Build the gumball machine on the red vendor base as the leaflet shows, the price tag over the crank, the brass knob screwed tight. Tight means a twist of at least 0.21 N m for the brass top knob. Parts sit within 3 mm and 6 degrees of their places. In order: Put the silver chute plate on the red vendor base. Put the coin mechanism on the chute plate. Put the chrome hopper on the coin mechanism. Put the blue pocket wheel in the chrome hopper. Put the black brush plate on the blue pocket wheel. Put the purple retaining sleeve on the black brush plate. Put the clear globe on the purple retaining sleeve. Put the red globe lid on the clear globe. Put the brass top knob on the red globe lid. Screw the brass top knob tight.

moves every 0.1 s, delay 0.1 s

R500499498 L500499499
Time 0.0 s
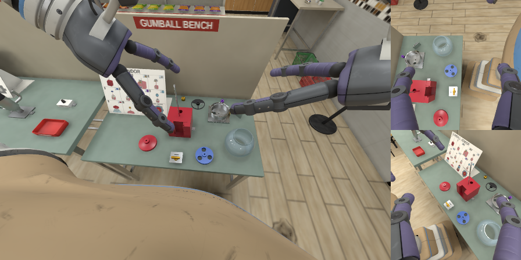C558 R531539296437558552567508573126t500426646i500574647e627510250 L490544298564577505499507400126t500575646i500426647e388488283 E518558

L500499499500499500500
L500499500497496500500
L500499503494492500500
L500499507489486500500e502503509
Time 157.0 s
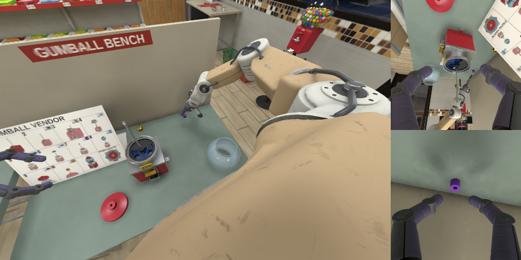C554 R488648395470587539421500439040t500472646i500528647e549549353 L404583278537586534432500574076t500547646i500454647e382522199 E456553

R494520509
R492524511499500499500
R493522510
R493520508
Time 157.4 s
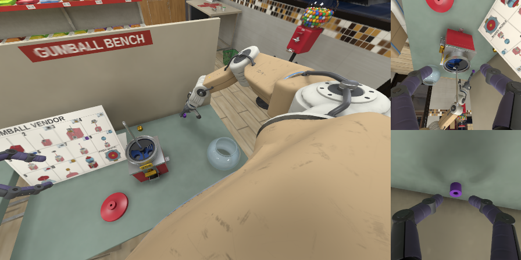C554 R486655399471588538421500439040t500472646i500528647e543555351 L404583278537586534432500574076t500547646i500454647e382522199 E456553

R495516506
R497508503
R499502500
hold
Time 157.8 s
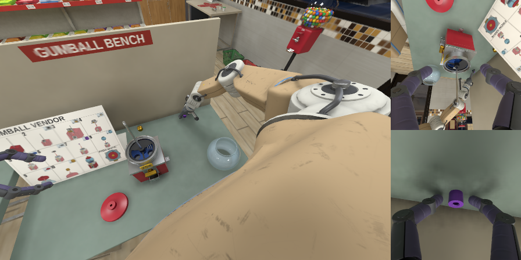C554 R484663402471588537421500439040t500472646i500528647e536562348 L404583278537586534432500574076t500547646i500454647e382522199 E456553

R501498499t500505500i500495500
hold
Rt500505500i500495500
Rt500505500i500495500
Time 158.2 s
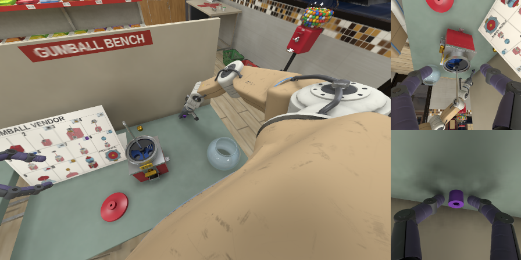C554 R484663402471588538421500439033t500475646i500525647e536563348 L404583278537586534432500574076t500547646i500454647e382522199 E456553

Rt500505500i500495500
Rt500505500i500495500
Rt500505500i500495500
Rt500505500i500495500
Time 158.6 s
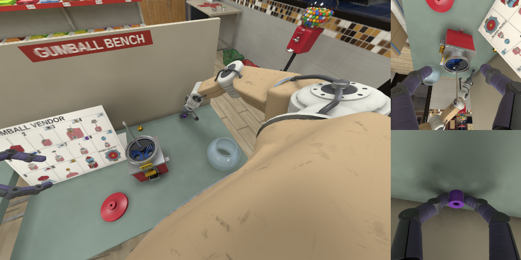C554 R484663402471588538421500439023t500481646i500520647e536563348 L404583278537586534432500574076t500547646i500454647e382522199 E456553

Rt500504499i500493498
Rt500508497i500487495
R501497498t500511495i500481492
R501489498
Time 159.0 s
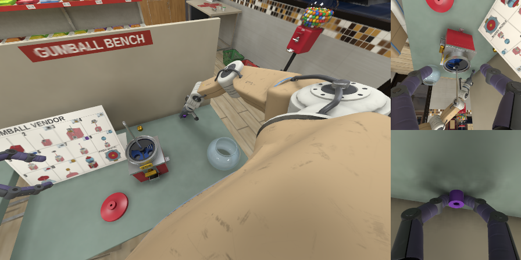C554 R484663402471588538421500439019t500483646i500518647e536563348 L404583278537586534432500574076t500547646i500454647e382522199 E456553

R501479499t500513495i500481493e504483506
R500476499i500482493e502483507
R500479499e504486504
R501487499e501493502
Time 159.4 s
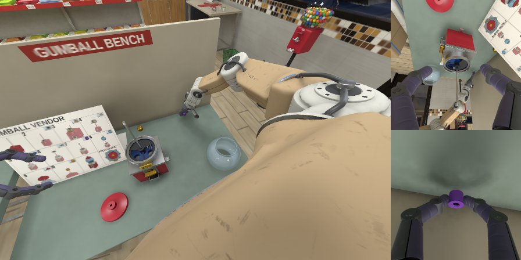C554 R484656402471588538421500439017t500483646i500517646e538557350 L404583278537586534432500574076t500547646i500454647e382522199 E456553

Re498498500
hold
hold
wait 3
R501498499
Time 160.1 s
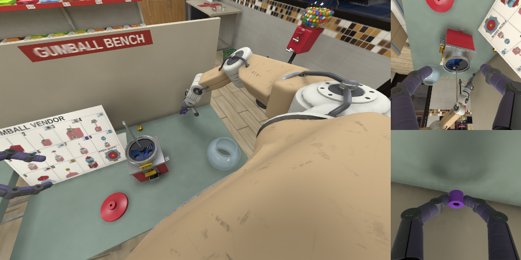C554 R484653402471588538421500439017t500483646i500517646e539554351 L404583278537586534432500574076t500547646i500454647e382521199 E456553

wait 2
R501488498500498500500
R501476497500495500500
R499464495501493500500
R498457492500491500500
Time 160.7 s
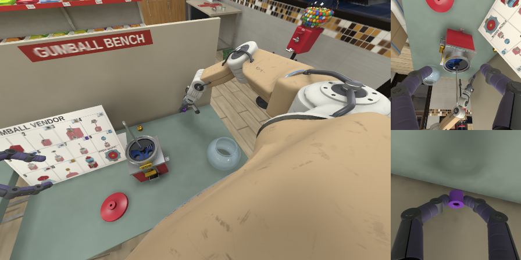C554 R484647402469588537424500435017t500483646i500517646e542551352 L404583278537586534432500574076t500547646i500454647e382521198 E456553

R496452487500489500500
R495450483500489500500
R493452480500489500500
R491453477499488500500
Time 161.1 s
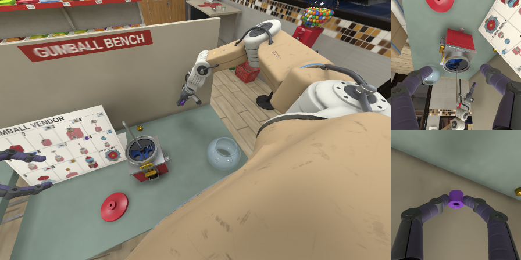C554 R482627396464587532434501425017t500483646i500517646e551539354 L404583278537586534432500574076t500547646i500454647e382521199 E456553

R490454473499488500500
R489457470500489499500
R488458468500489499500
R487461467499489500500
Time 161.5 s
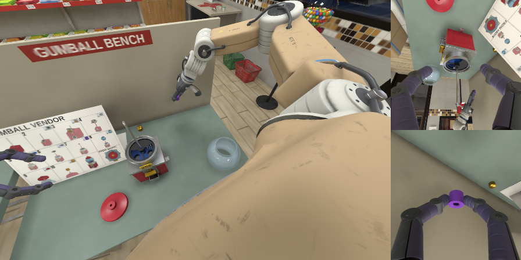C554 R477609384459587526448501415017t500483646i500517646e556529353 L404583278537586534433500574076t500547646i500454647e382521199 E456553

R486462464499488500500
R486464463500488499500
R485466462500489499500
R484467460499488499500
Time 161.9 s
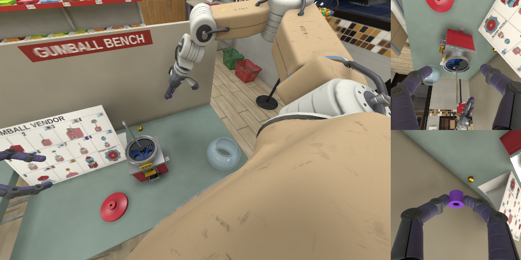C554 R472594370455587519463501407017t500483646i500517646e556521352 L404583278537586534432500574076t500547646i500454647e382521199 E456553

R483468458499488500500e486480495
R483471458500489500500e484479494
R483473458500489500500
R483475457499488499500
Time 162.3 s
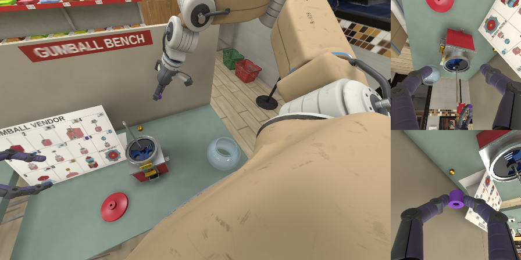C554 R464581352453587512479501402017t500483646i500517646e552513350 L404583278537586534432500574076t500547646i500454647e382522199 E456553

R482477456499488499500
R481478455500488500500
R480482455500489500500
R479487456500489500500e472486488
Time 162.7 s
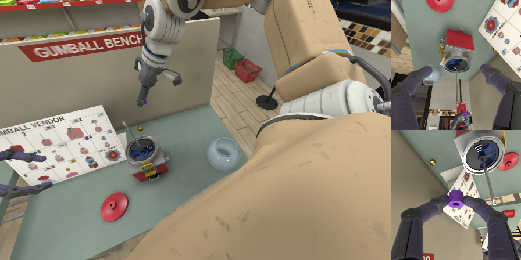C554 R456572334452588503496502400017t500483646i500517646e543506347 L404583278537586534432500574076t500547646i500454647e382522199 E456553

R480493459500490500500
R481499465499491500500
R486505477499493500500
R491508487500495501500
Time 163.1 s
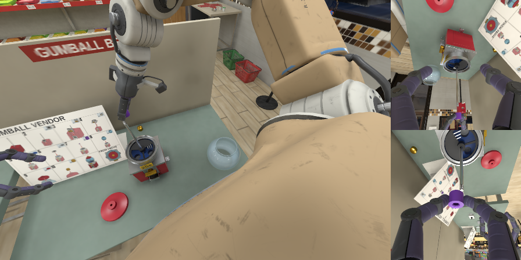C553 R448571318453588497510501400017t500483646i500517646e532502342 L404583278537586534432500574076t500547646i500454647e382522199 E456553

R497506495500497501500
hold
hold
R501498499
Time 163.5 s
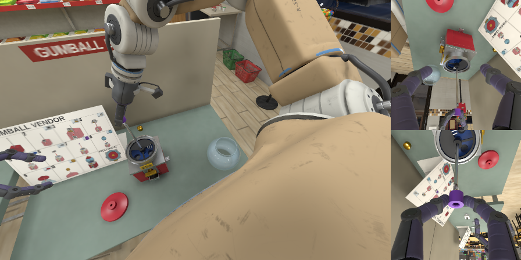C554 R446573316452588495513501401017t500483646i500517646e528503342 L404583278537586534432500574076t500547646i500454647e382522199 E456553

R501499499
R501502500500500499500
R501505501
R501507501500500499500
R501509500
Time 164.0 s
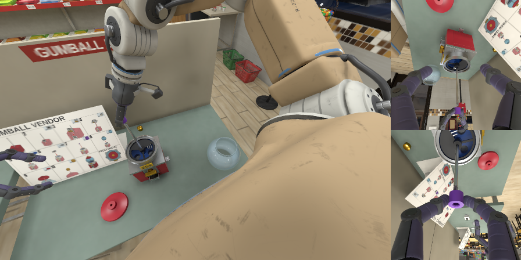C553 R446574316453588495514501401017t500483646i500517646e528504342 L404583278537586534432500574076t500547646i500454647e382522199 E456553

R502514500
R502519500
R501528499
R501535499
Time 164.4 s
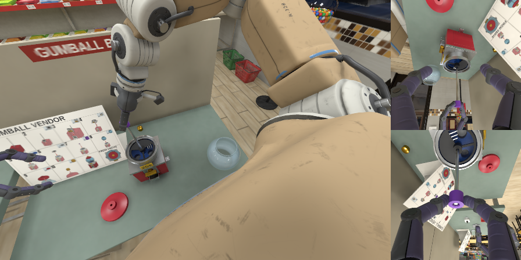C553 R446581316454589495513501401017t500483646i500517646e526507343 L404583278537586534432500574076t500547646i500454647e382522199 E456553

R502539499e491522505
R502539499
R502539499
R502539499
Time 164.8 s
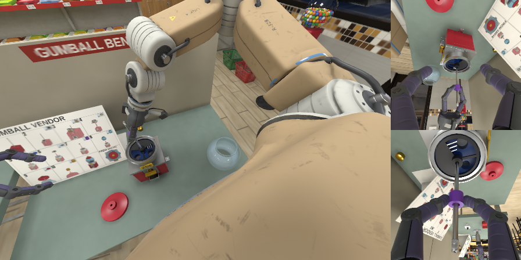C554 R446597316454589495514501401017t500483646i500517646e523517345 L404584278537586534432500574076t500547646i500454647e382522199 E456553

R501535499
R501529500
R502520499
R502512499
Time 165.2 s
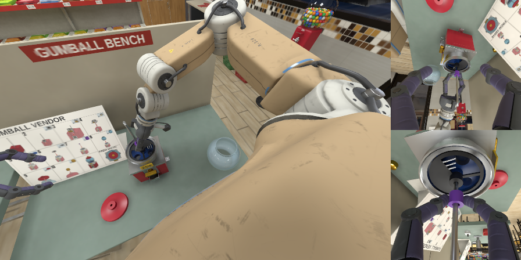C554 R446613316454589495514501401017t500483646i500517646e520528347 L404584278537586534432500574076t500547646i500454647e382522199 E456553

R501508500
R501507499
R501503499
hold
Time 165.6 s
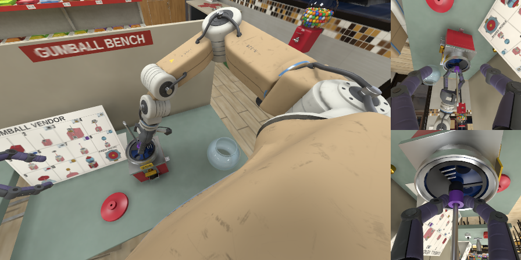C554 R446618316454589495514501401017t500483646i500517646e520531347 L404584278537586534432500574076t500547646i500454647e382522199 E456553

hold
Rt500507497i500491497
Rt500501500i500499500
Rt500498500i500502500
Rt500496500i500504500
Rt500491500i500508500
Rt500491500i500508500
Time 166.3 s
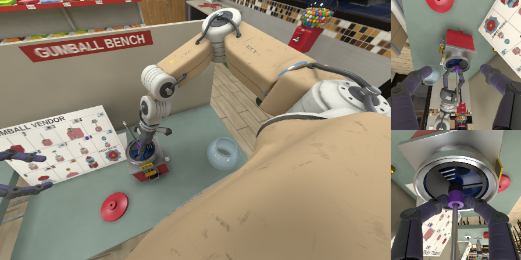C554 R446618316454589495513501401022t500481646i500519647e520532347 L404584278537586534432500574076t500547646i500454647e382522199 E456553

Rt500495500i500505500
hold
R506494500
R514484501e510487503
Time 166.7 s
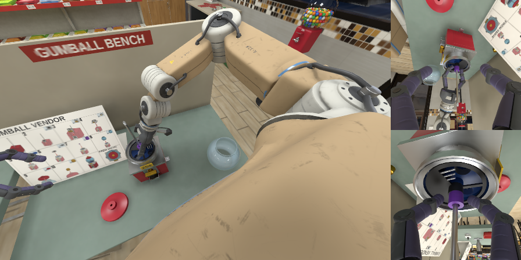C554 R446618316454588495513501401037t500473646i500526647e520532347 L404584278537586534432500574076t500547646i500454647e382522199 E456553

R520478501
R521477501
R515484501
R507492500
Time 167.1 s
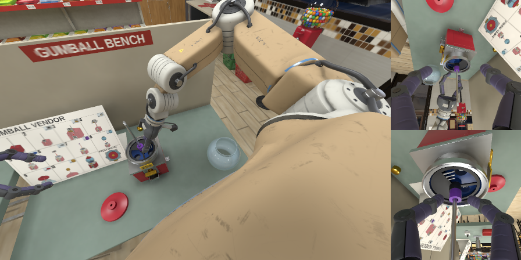C554 R453611317453588495513501401036t500473646i500526647e526526349 L404583278537586534432500574076t500547646i500454647e382522199 E456553

hold
hold
hold
hold
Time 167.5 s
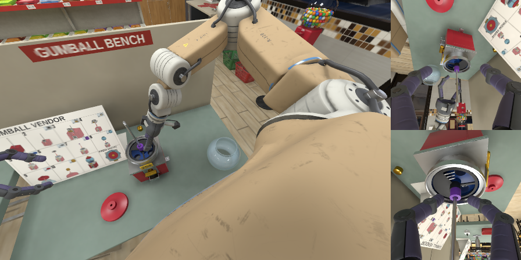C554 R454609317454588495513501401036t500473646i500526647e528524349 L404584278537586534432500574076t500547646i500454647e382522199 E456553

hold
R501499500
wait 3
R514498501500498500500t500488500i500512500
R528497503500496500500t500476500i500524500
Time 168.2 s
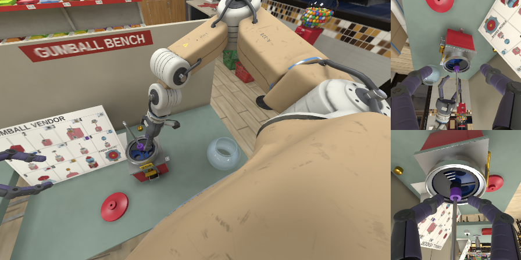C554 R455609317454588495514501401037t500473646i500526647e528524349 L404584278537586534432500574076t500547646i500454647e382522199 E456553

R540496505501494499500t500467500i500534500
R548496507501492499500t500473500i500532500
R553496507500491499500i500521499
R555498507500491499500t500490499e561503500
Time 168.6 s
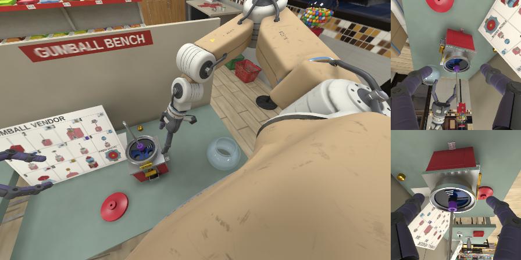C554 R473608320455589491523502403106t500439647i500561648e544525353 L404583278537586534432500574076t500547646i500454647e382522199 E456553

R555499508500491499500t500494499
R554499507500491498500
R555500507500491498500t500499500
R554501508500491498500
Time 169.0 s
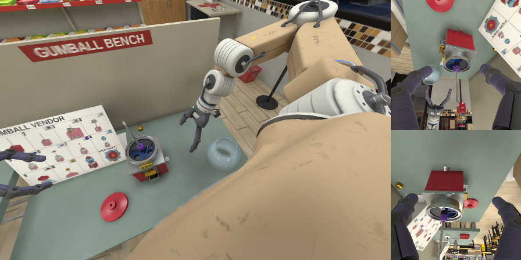C554 R496607323457589486536502407119t500432646i500567647e572528350 L404583278537586534432500574076t500547646i500454647e382522199 E456553

R554503507500491498500t500501500
R554505507500491498500
R553507506500491498500
R552509505500491498500
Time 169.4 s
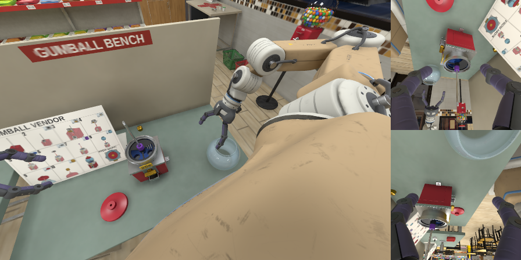C554 R519610327461590480548502412118t500432646i500567647e597538338 L403583278537586534432500574076t500547646i500454647e382522199 E456553

R549511504500491498500
R546513503500492498500e520504475
R536511502500494498500e512496485
R525509501500495498500e506492493
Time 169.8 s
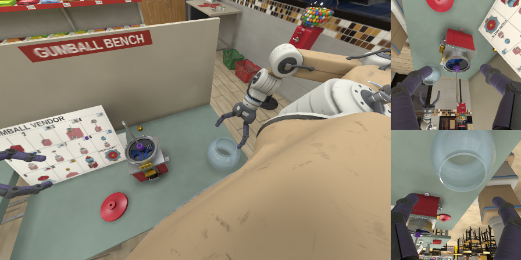C554 R539615329464590475558501419118t500433646i500567647e610544323 L403583278537586534432500574076t500547646i500454647e382522199 E456553

R513505500e502495498
hold
hold
hold
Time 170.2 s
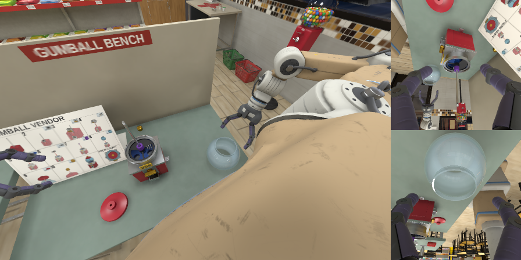C554 R544617329466591474561500421118t500433646i500567647e612542320 L403583278537586534432500574076t500547646i500454647e382521199 E456553

hold
hold
R499498498
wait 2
R500499499
hold
R499500498
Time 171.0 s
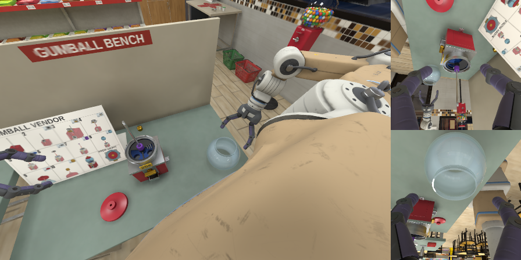C554 R543617329466591474561500421118t500433646i500567647e612542321 L403583278537586534432500574076t500547646i500454647e382521199 E456553

R496509496
R492519494
R490523493
R490523493
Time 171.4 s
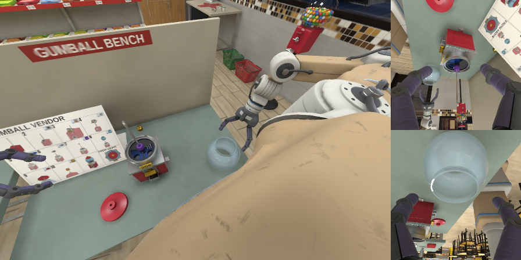C553 R541621328467591474561500421118t500433646i500567647e610542323 L403583278537586534432500574076t500547646i500454647e382521199 E456553

R492520493
R495516493
R497509495
hold
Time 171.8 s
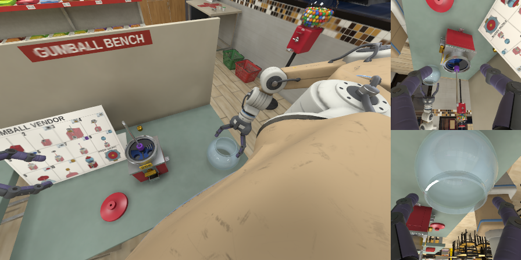C554 R538631326467591474561500421118t500433646i500567646e607542328 L403583278537587534432500574076t500547646i500454647e382521199 E456553

hold
Rt500505500i500495500
hold
Ri500495500
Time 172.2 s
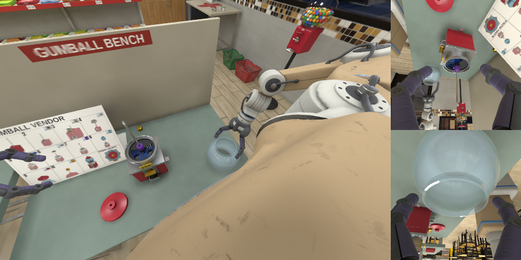C554 R538632325467591474561500421116t500434646i500566647e606542328 L403583278537586534432500574076t500547646i500454647e382521199 E456553

Rt500502500i500495500
Rt500502500i500495500
Rt500502500i500495500
Rt500503500i500495500
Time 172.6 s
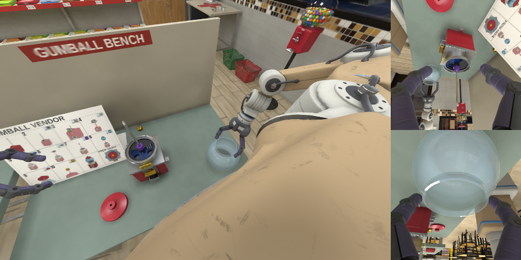C554 R538632326466591474561500421103t500439646i500558647e607542328 L403583278537586534432500574076t500547646i500454647e382521199 E456553

Rt500503500i500495500
Rt500504500i500495500
Ri500500501
Ri500493501
Rt500510501i500482500
Rt500517501i500470498
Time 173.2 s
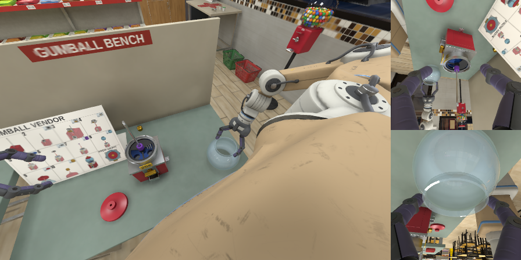C554 R538632325467591474561500421096t500442646i500554647e607542328 L403583278537586534432500574076t500547646i500454647e382521199 E456553

Rt500519501i500470498
R500497499t500522500i500469497
R500489499
R499480498
R500477498
